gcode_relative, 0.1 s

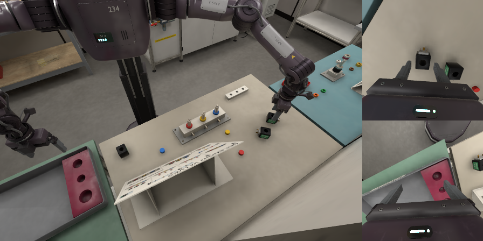R 440 -321 1003, 0 0 -100, 0 100 0, 110. L 380 691 911, 0 0 -100, 87 -49 0, 59. Base. Camera 834 143 1620, -58 9 -81, 18 98 -2

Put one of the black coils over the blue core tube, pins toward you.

T2 G91 G1 X0.1 Y0.0 Z-11.8
